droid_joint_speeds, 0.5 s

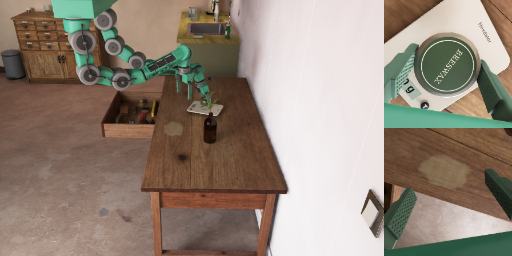R joints -26 2 54 54 127 140 -63, 476 0 965, 1 2 -100, 58 -81 -1, 104. L joints -1 15 25 47 148 83 2, 625 262 800, 31 14 -94, 39 -92 0, 83. Torso joints 354. Base. Camera 524 -1804 1753, 0 87 -49, 100 1 1

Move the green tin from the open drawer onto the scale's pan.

[0.00, 0.00, 0.00, 0.00, 0.00, 0.00, 0.00, 0.00, -0.01, 0.10, -0.06, -0.09, 0.06, -0.08, -0.01, 0.29, 0.000, 0.000, 0.000, 0.000]
